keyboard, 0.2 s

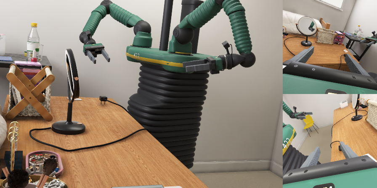R -201 180 1885, 49 40 -77, -87 17 -47, 70. L 215 133 1501, -97 23 1, 0 -5 100, 110. Base. Camera 1155, 2 18 98, 99 -10 0

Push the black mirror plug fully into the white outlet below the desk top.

R> d6 f15 s17 i5 q3 j5
